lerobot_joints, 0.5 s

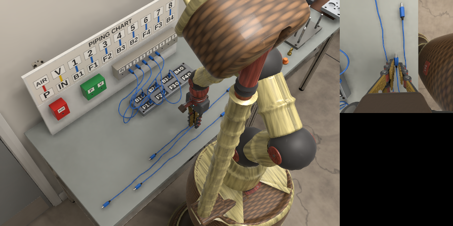R joints 4 -32 80 101 1 34 75, 340 -21 54, -5 1 -100, -98 -18 5, 12. Torso joints 264. Base. Camera -272 497 1287, 48 -30 -83, -50 -87 2
{"j1.pos": 4.4, "j2.pos": -31.5, "j3.pos": 79.8, "j4.pos": 100.7, "j5.pos": 0.6, "j6.pos": 34.1, "j7.pos": 75.0, "grip.pos": 9, "t1.pos": 264.3, "forward.pos": 0.0, "left.pos": 0.0, "turn_left.pos": 0.0}

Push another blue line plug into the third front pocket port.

{"j1.pos": 23.2, "j2.pos": -8.2, "j3.pos": 71.6, "j4.pos": 79.0, "j5.pos": 22.2, "j6.pos": 64.0, "j7.pos": 60.2, "grip.pos": 0, "t1.pos": 264.1, "forward.pos": 0.0, "left.pos": 0.0, "turn_left.pos": 0.0}
